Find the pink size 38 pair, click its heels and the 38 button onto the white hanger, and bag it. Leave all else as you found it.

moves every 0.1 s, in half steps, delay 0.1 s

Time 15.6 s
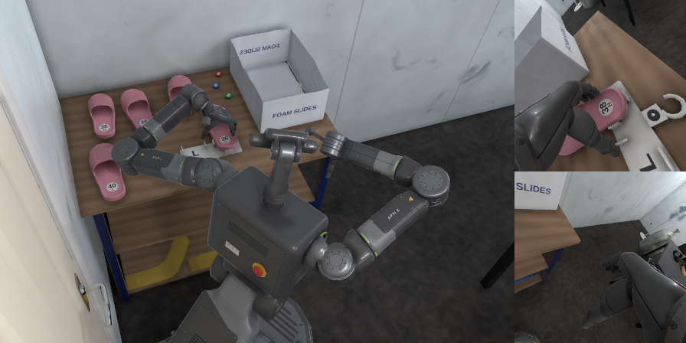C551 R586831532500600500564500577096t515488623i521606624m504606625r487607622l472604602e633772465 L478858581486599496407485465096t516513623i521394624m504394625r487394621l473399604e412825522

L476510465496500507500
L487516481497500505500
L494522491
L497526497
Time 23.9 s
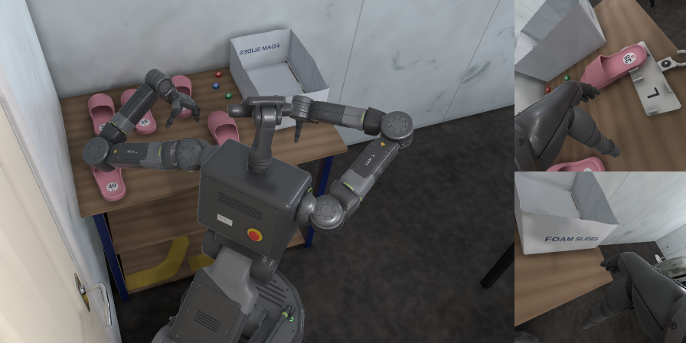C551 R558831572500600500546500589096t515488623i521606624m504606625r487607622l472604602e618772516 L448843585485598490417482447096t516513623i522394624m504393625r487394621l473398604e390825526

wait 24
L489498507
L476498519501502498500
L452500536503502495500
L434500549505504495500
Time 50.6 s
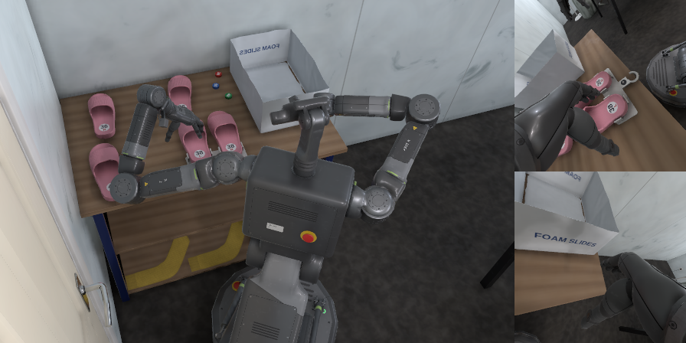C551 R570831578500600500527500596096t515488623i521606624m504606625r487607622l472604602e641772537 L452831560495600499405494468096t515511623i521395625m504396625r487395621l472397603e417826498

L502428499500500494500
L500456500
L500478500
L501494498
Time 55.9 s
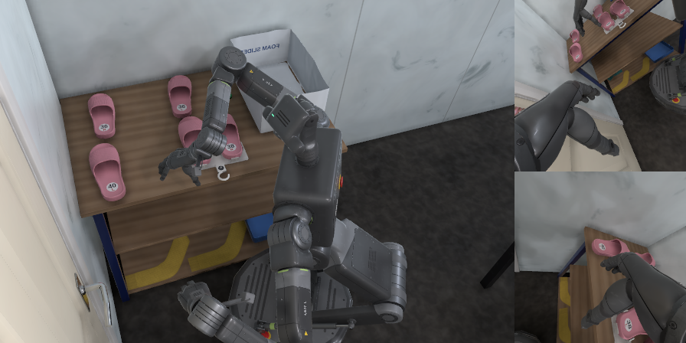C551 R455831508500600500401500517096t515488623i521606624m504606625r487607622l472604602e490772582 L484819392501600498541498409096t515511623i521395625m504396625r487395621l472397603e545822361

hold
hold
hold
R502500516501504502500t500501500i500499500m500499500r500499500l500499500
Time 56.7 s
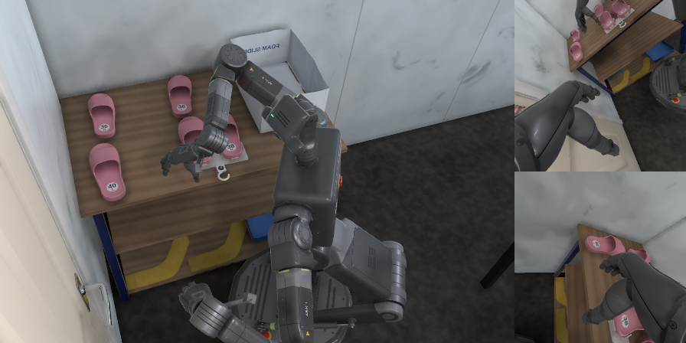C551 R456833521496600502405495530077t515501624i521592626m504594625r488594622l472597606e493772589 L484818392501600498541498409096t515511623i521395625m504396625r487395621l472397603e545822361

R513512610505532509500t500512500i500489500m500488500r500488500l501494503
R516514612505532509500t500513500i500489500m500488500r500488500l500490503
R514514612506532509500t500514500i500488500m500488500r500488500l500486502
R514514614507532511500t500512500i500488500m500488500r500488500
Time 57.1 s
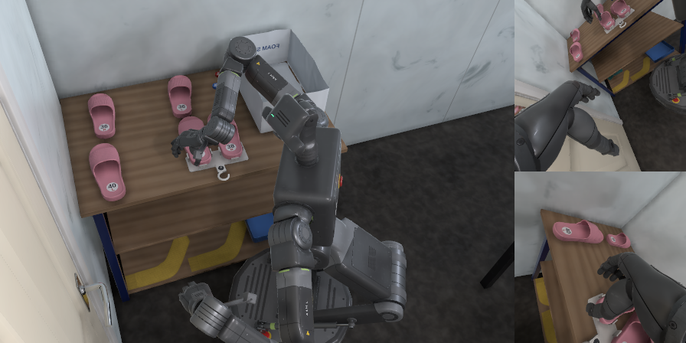C551 R458835540491599506412489547052t515514624i521580626m504581625r488581622l473585610e501775602 L484818392501600498541498409096t515511623i521395625m504396625r487395621l472397603e545822361

R514514614507532511500t500509500i500488500m500488500r500488500l500494499e551512557
R514514612506532509500t500509500i500487500m500488500r500488500l500493499e551514552
R514512612506532509500t500509500i500489500m500488500r500488500l500490500e555516551
R514514612508534508500t500509500i500494500m500495500r500495500l500489500
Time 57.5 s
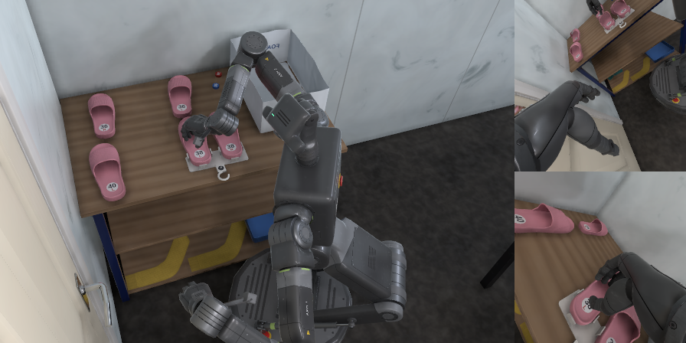C551 R461838563486598513426481565025t515526625i521565626m504566626r488566622l473574609e512778613 L484818392501600498541498409096t515511623i521395625m504396625r487395621l472397603e545822361

R511514611510534506500t500503500i500496500m500495500r500496500l500490500
R511514611512532505500t500504500r500498500l500495500
R512514613512532505500t501507498i500494498m500496499l500496500
R512514613512532505500t500501500i500499500m500499500
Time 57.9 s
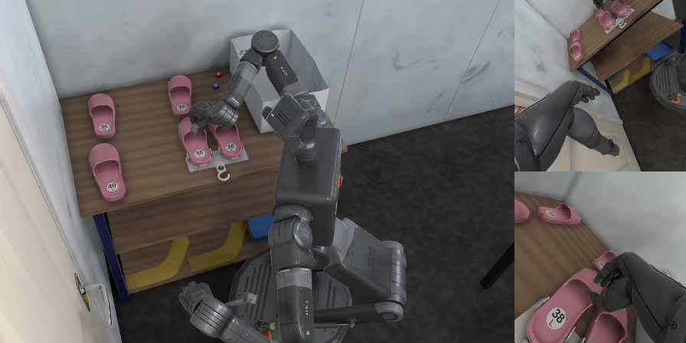C551 R463841585486596522443474578014t515532624i521560625m504561625r488562622l472565610e522783622 L484818392501600498541498409096t515511623i521395625m504396625r487395621l472397603e545822361

R512514615512534505500t499500500i500501500
R512516613512532505500t499498501e548518524
R512516613510532506500
R512514613510532506500
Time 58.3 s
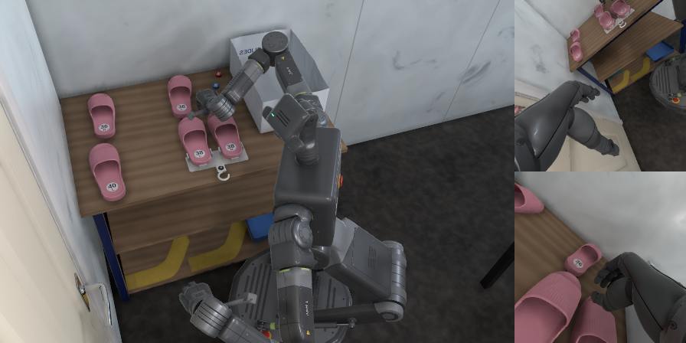C551 R466844608489594532462466586014t515532624i521561625m504561626r488562622l472564609e532787627 L485818392501600498541498409096t515511623i521395625m504396625r487395621l472397603e545822361

R512514613512534505500
R511514611512532505500
R509514611512532505500
R509516611512532505500
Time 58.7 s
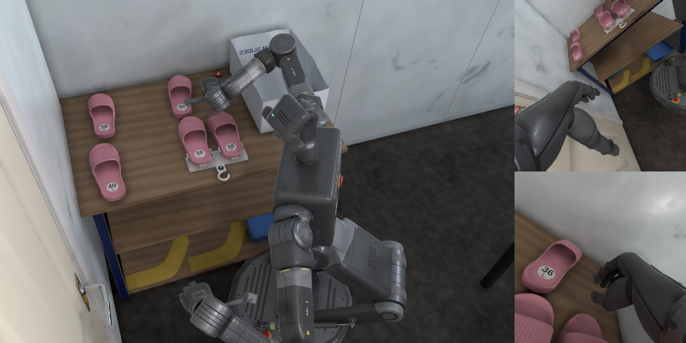C551 R468847633495591542486458590014t515532625i521561625m504561626r488562622l472564609e539792630 L485818392501600498541498409096t515511623i521395625m504396625r487395621l472397603e545822361

R509514611511534503500e505506503
R509514611511532501500e500504500
R509514611513532501500e491504498
R510514613512532499500
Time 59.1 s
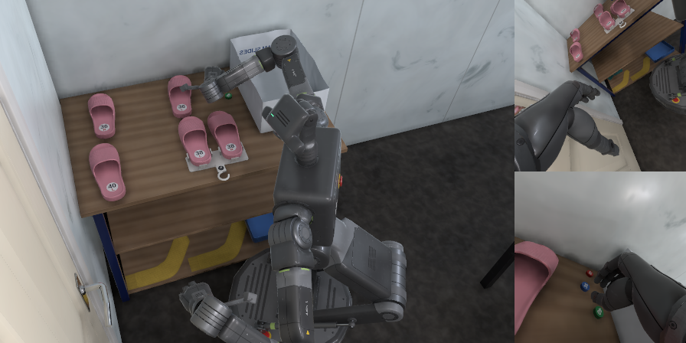C551 R471850653503588548504452588014t515532625i521561625m504561626r488562622l472564609e539793630 L484818392501600498541498409096t515511623i521395625m504396625r487395621l472397603e545822361

R509514611512532499500
R507514610512532499500
R506516608512532499500
R506520600510530499500
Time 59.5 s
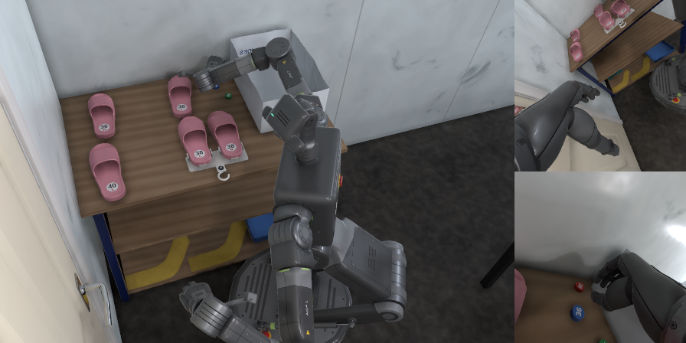C551 R473853675516584552522445581014t515532625i521561625m504561626r488562622l472564609e533795628 L485818392501600498541498409096t515511623i521395625m504396625r487395621l472397603e545822361

R505524586508524500500
R504528559506516498500
R501528535504510499500
R500518515
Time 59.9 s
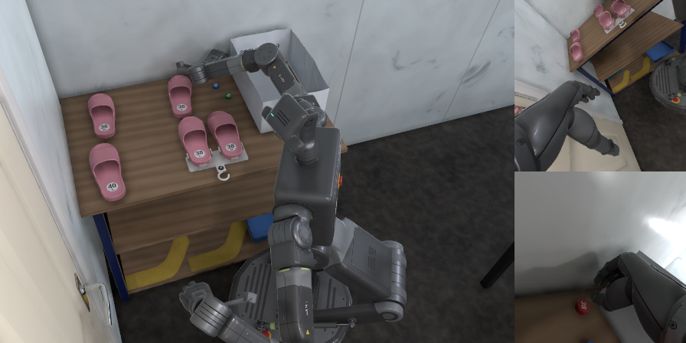C551 R474859689524581553532442575014t515532625i521561625m504561626r488562622l472564609e524800625 L484818392501600498541498409096t515511623i521395625m504396625r487395621l472397603e545822361

hold
hold
hold
hold
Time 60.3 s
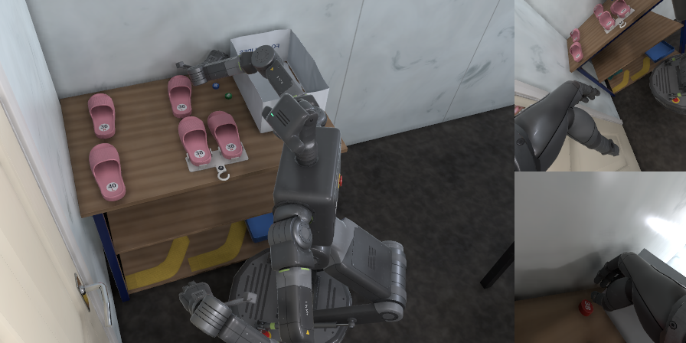C551 R474859689523581554532442574014t515532625i521561625m504561626r488562622l472564609e524801625 L484818392501600498541498409096t515511623i521395625m504396625r487395621l472397603e545822361

R502504499
R502508499
R504516499502500499500
R505520497
R505522497
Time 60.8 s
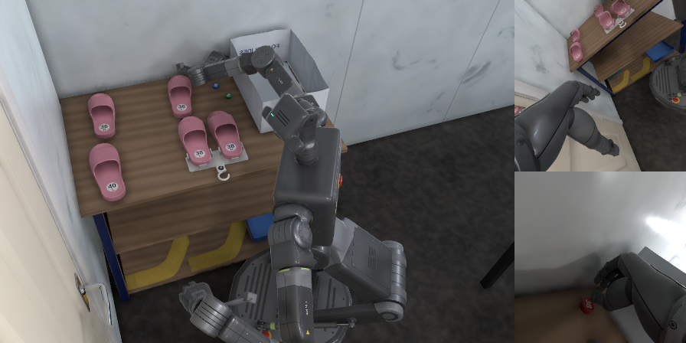C551 R475862689524581554532441574014t515532625i521561625m504561626r488562622l472564609e523802625 L484818392501600498541498409096t515511623i521395625m504396625r487395621l472397603e545822361

R504520499
R502516499
R500510500
R495506495
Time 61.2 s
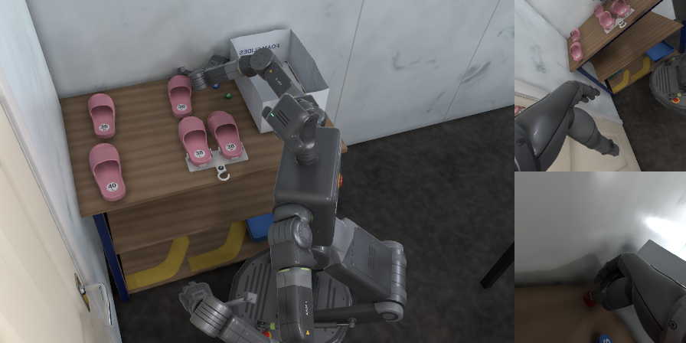C551 R475865688524580554532441574011t515536624i521561625m504561626r488562622l472564609e522804624 L485818392501600498541498409096t515511623i521395625m504396625r487395621l472397603e545822361

R489506491t500495501
R480504480t500493501
R472504472t500492502
R466502466t500490502
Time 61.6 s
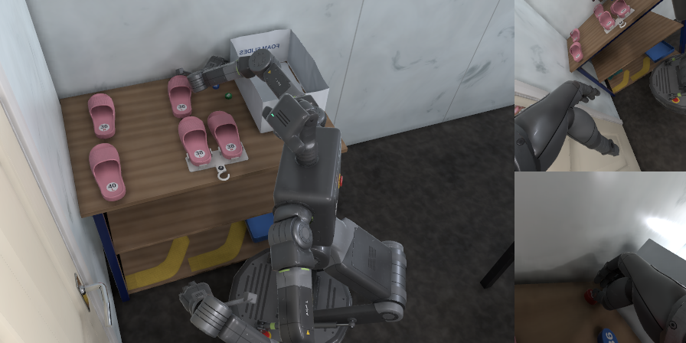C551 R473865686524580554532441574009t515538623i521561625m504561626r488562622l472564609e520804623 L485818392501600498541498409096t515511623i521395625m504396625r487395621l472397603e545822361

R465502464t500490503
R468502467t500489503
R477502475t500488503
R486492485t500487503
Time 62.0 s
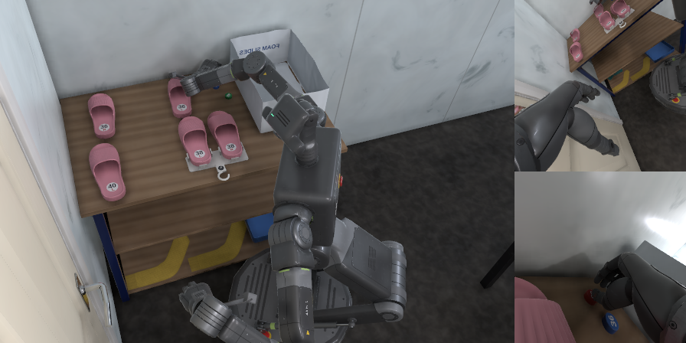C551 R466865680524580555532440574010t515537623i521561625m504561626r488562622l472564609e515805620 L485818392501600498541498409096t515511623i521395625m504396625r487395621l472397603e545822361

R495484495t500487502
R498484501t500488502
hold
Rt500497500
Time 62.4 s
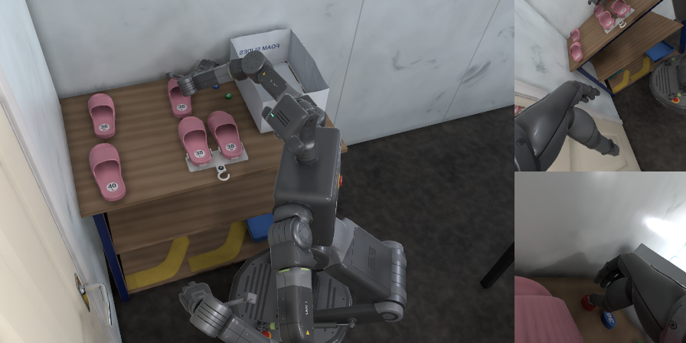C551 R465862678524581554532441574021t515525626i521561625m504561626r488562622l472564609e515803620 L484818392501600498541498409096t515511623i521395625m504396625r487395621l472397603e545822361

Rt499500500
Rt500502500
Rt500503500
R502494499t500499499i500506500m500506500r500506500l500506500
R502486499498500501500t500494499i500512500m500512500r500511500l500510500
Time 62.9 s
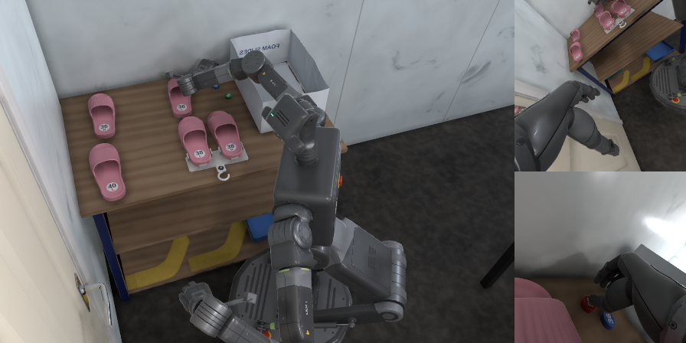C551 R465862678524581554532441574020t515527626i521561625m504561626r488562622l472564609e515803620 L484818392501600498541498409096t515511623i521395625m504396625r487395621l472397603e545822361

R500476500493498504500t500491499i500514500m500514500r500514500l500514500
R500470500485496506500
R499472498472492512500
R499480498461490515500
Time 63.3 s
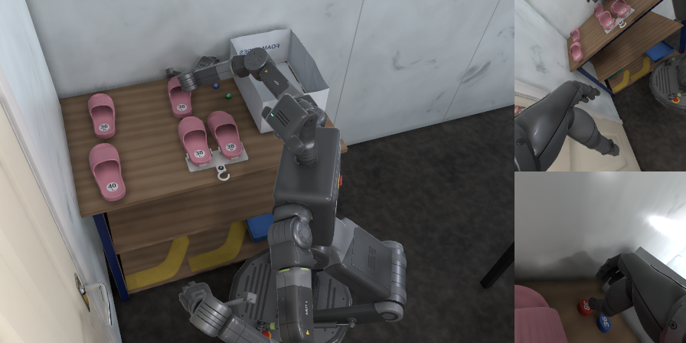C551 R465858678521585549532447578042t515518625i521576625m504576626r488576622l472578610e520799623 L484818392501600498541498409096t515511623i521395625m504396625r487395621l472397603e545822361

R498488499451488517500
R496494499447486518500e551480519
R495500497449486518500
R497510497456488514500
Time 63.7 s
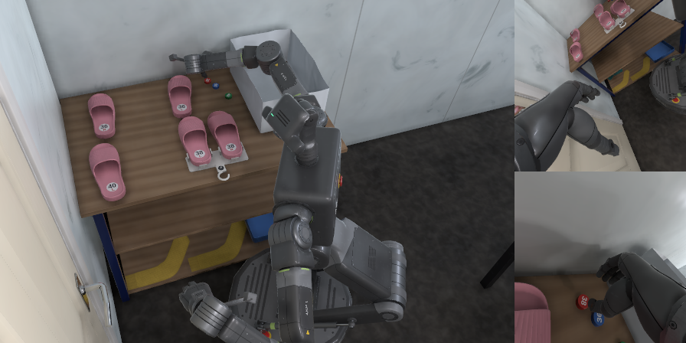C551 R463857676505599516529484594044t515518625i521576625m504576626r488577622l472578610e529795627 L484818392501600498541498409096t515511623i521395625m504396625r487395621l472397603e545822361

R498522499469492508500
R498528501481494505500
R498522501
R500512500
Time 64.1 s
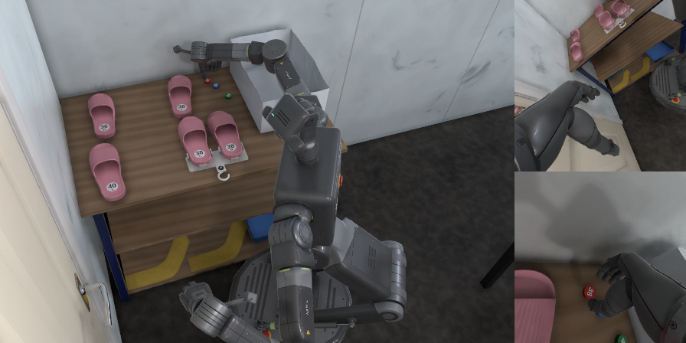C551 R463861675500600500525500597044t515518625i521576625m504576626r488577622l472578610e531797628 L484818392501600498541498409096t515511623i521395625m504396625r487395621l472397603e545822361

R502502499
hold
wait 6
R500500500
R499504498
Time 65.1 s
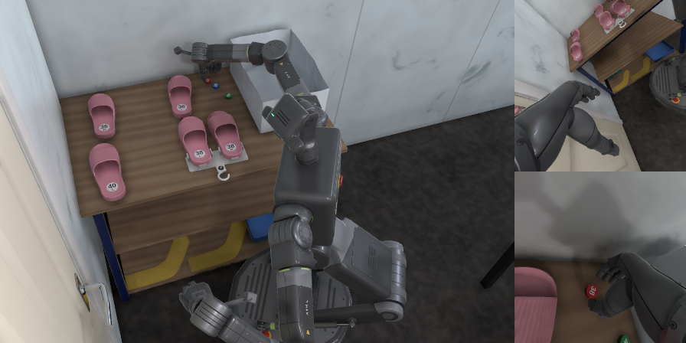C551 R463862675500600500525500597044t515518625i521576625m504576626r488577622l472578610e531797628 L484818392501600498541498409096t515511623i521395625m504396625r487395621l472397603e545822361

R499512498
R499516498498500501500
R500520500
R502520499
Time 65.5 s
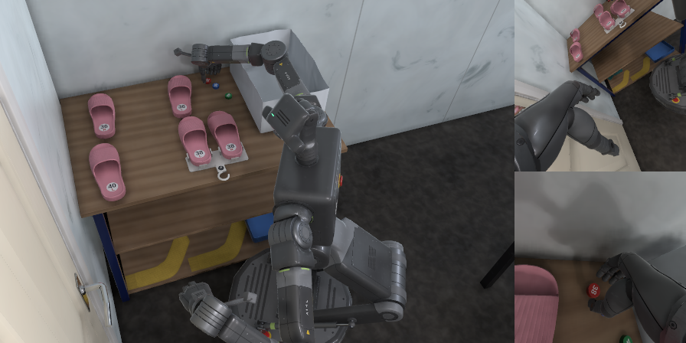C551 R463865675500600500525501597044t515518625i521576625m504576626r488577622l472578610e530798628 L484818392501600498541498409096t515511623i521395625m504396625r487395621l472397603e545822361

R502516499
R500510500
R500506500
hold
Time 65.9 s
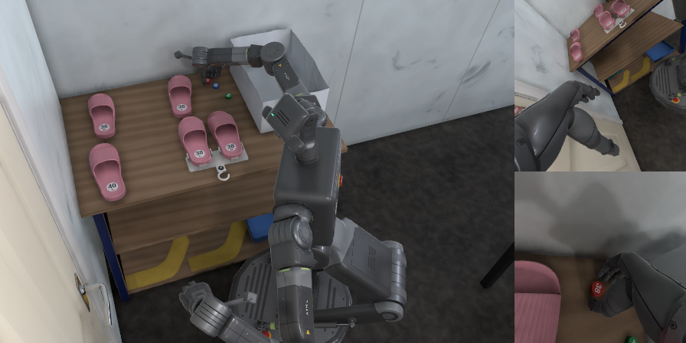C551 R463868675500600499525501597044t515518625i521576625m504576626r488577622l472578610e530799628 L484818392501600498541498409096t515511623i521395625m504396625r487395621l472397603e545822361

hold
Rt500505500i500497500m500497500r500497500l500499500
Rt500507500i500495500m500495500r500495500l500496500
Ri500495500m500495500r500495500
Rt500505500i500495500m500495500r500494500l500496500
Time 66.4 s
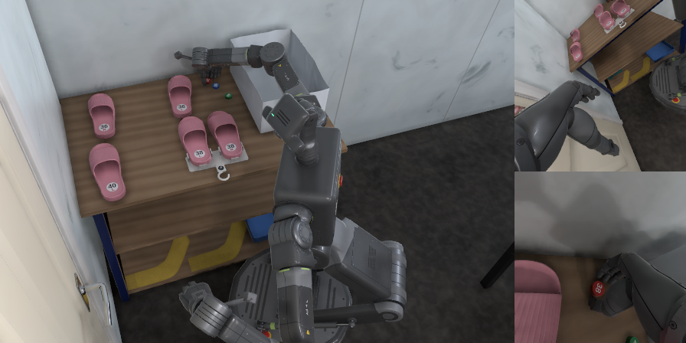C551 R463868675500600500525501597036t515523625i521573625m504573625r488573622l472576610e530799628 L484818392501600498541498409096t515511623i521395625m504396625r487395621l472397603e545822361

Rt500504500i500495500m500495500r500494500l500496500
Rt500504500i500495500m500495500r500494500l500496500
Rt500504500i500495500m500495500r500494500l500495500
Rt500500499i500494500m500499500r500494500l500495500
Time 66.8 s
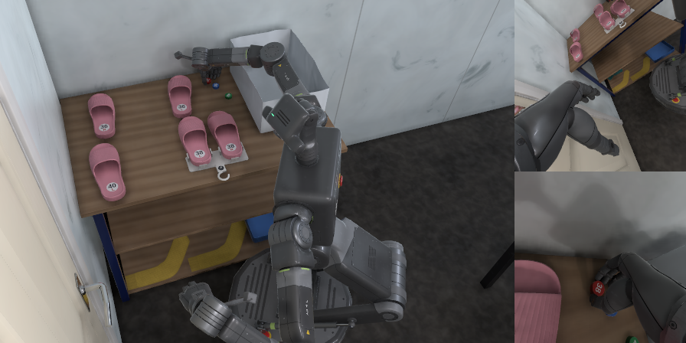C551 R463868675500600500525501597026t515527625i521568626m504567626r488565622l472571610e530799628 L484818392501600498541498409096t515511623i521395625m504396625r487395621l472397603e545822361

Ri500494500r500494500l500495500
Rt501511497i500495498m500497498r500497500l500494500
Rt502523494i499491497m500494498
Rt502527492i499490496m500493498
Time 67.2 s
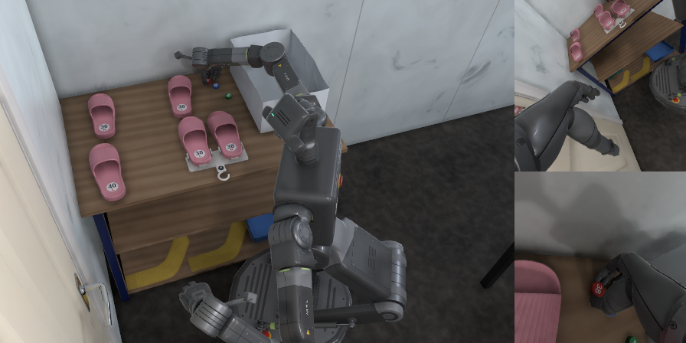C551 R463868675500600499525501597024t515527624i521565625m504567625r488560622l472565610e530799628 L485818392501600498541498409096t515511623i521395625m504396625r487395621l472397603e545822361

R500496500t501520494i499491497
R500488500t501518494i500490497
R501476496m501492497
R504458482t501517495
